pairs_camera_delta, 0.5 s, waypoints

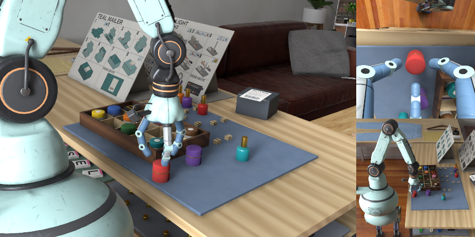R -37 83 1011, -6 93 37, -22 -37 90, 53, tips 0 -35 147, 30 17 147, -30 17 147. Base. Camera 518, 6 -93 -36

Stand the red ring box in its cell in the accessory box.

position x=-2 y=+9 z=+3 rotation rx=+0.1 ry=+0.0 rz=+0.1 grip=-7 thumb thumb_x=+0 thumb_y=+5 thumb_z=+0 index index_x=-5 index_y=-3 index_z=+0 middle middle_x=+4 middle_y=-3 middle_z=+0 | base forward=+0 left=+0 turn_left=+0.0
